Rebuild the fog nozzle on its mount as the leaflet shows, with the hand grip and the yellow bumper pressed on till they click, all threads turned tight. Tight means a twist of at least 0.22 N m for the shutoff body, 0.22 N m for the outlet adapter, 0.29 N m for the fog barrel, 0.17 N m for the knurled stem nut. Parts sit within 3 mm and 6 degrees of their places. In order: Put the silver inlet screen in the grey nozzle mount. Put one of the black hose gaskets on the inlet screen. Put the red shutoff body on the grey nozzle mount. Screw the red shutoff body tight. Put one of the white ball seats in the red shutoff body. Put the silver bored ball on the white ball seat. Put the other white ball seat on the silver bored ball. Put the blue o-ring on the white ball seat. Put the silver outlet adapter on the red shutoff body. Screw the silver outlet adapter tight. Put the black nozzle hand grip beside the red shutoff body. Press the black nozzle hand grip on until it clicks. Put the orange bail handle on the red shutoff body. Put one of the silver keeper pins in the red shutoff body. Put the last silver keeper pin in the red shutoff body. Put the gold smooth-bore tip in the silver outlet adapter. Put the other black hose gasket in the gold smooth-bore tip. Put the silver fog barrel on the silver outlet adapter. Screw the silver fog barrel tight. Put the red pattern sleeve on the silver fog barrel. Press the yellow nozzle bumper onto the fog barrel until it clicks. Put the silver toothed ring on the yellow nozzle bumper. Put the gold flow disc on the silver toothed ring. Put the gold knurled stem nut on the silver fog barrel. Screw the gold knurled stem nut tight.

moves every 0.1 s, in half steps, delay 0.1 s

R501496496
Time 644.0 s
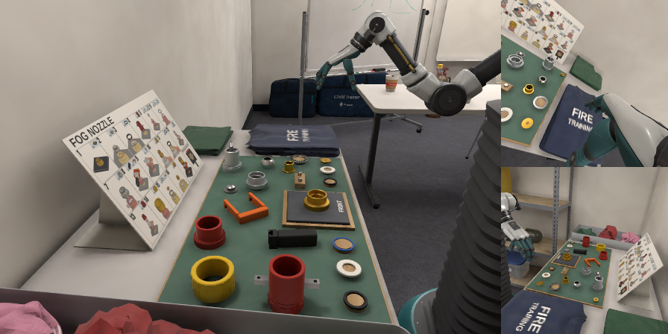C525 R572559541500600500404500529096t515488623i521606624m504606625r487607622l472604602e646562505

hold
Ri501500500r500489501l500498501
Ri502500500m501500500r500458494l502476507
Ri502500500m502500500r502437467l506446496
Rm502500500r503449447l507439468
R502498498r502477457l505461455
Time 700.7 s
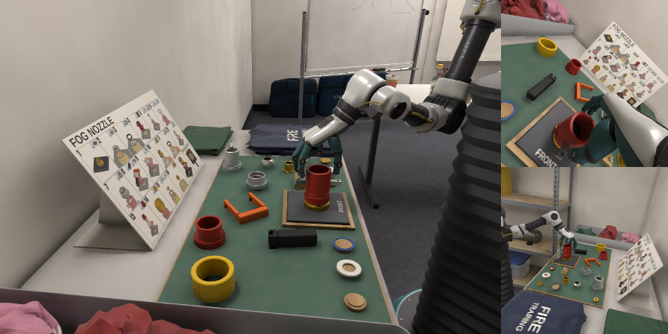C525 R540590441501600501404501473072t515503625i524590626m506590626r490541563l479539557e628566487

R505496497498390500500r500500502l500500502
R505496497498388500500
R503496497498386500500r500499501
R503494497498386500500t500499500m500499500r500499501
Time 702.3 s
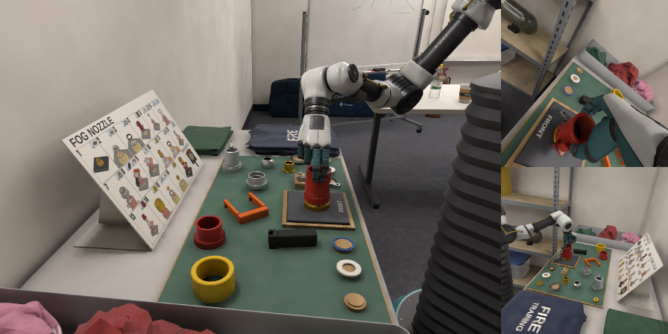C525 R540590440501600500461501408054t516511625i524579625m506580625r490540561l479539555e616560501

R500496502502610500500t501523496i498489498m500487497l500501498
R502496502502612500500t501520497m499488497r500501498l500501498
R501496504502612500500t501517498i498491499m499489498r500501498
R501496504502614500500t501519498i499490499m499488498l500501499
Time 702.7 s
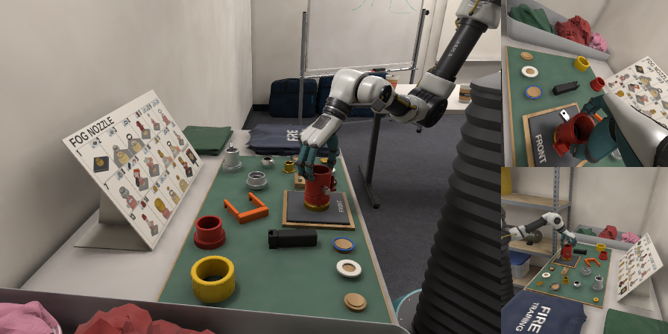C525 R540590440501600499407501463054t516511625i524580625m506581625r490541558l479540552e629567485

R503496505504614501500t500523497i499488499m500486497r499501499
R503496505504618499500t500528495i499485498m500484496r499501499l500501499
R505498505502616498500t500529495l500501499
R505496505502618498500t500528495r500502499
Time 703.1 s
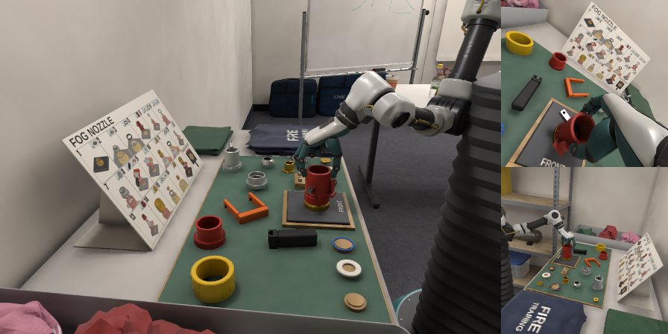C525 R540591441501600499409501541054t517511625i525579625m507580625r490542556l478541551e629563466

R505496503502594500500t500516498i499492499m499491498r500501500
R505496503502548500500t500501500i500499500m500499500r500499500l500499501
R505496503500510500500t500498500i500502500m500502500
R505496503500494498500t500497500i500504500m500504500
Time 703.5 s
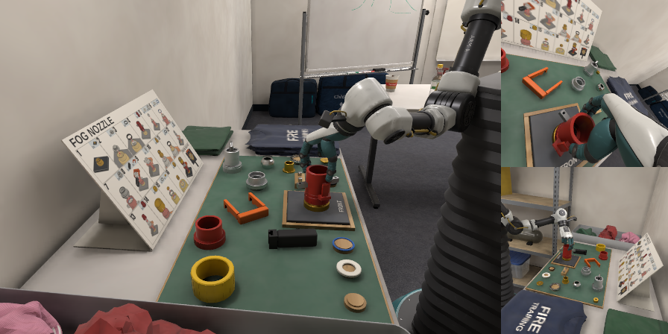C525 R540591441500600499442500581056t518509625i525580625m507581626r490542556l478541551e624559460

R504496501500470498500t499493500i499510500m500510500r500499502l501500501
R500498498500430500500t497493500i499509500m500508500l501498503
R500498498500398500500t497497500i499506500r500499506l501499505
R502496498500386500500i499501500r500499504
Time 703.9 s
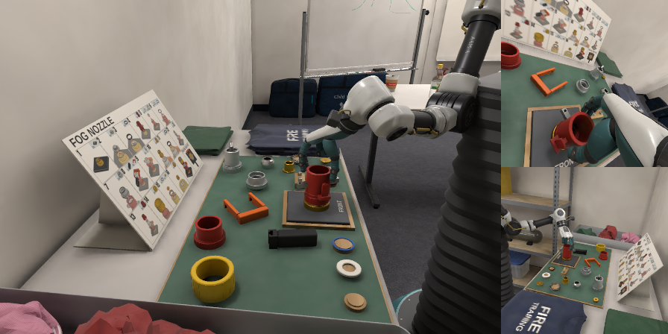C525 R540591441501600500419501558073t516502625i524590626m507590626r490541558l478539553e630563466

R502494498500384500500t499502500l500500502
R500496498498382502500r500500502l500500502
R501496496498384502500r500500502
R503496497498386500500r500500502
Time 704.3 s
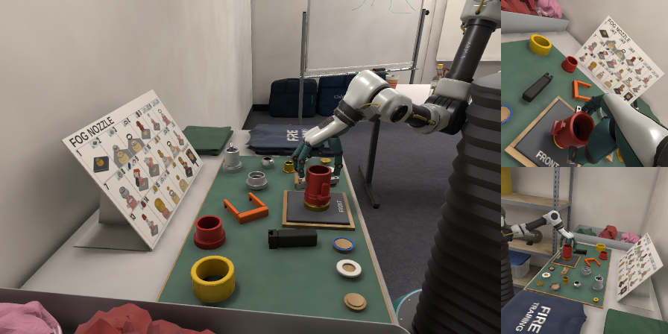C525 R540591441501600500402501481072t515503625i523590626m507590626r490540563l478539557e629566485

R503496497498388500500r500500502l501500502
R503496497498388500500r500500502
R505496497498388500500
R505496497498384500500
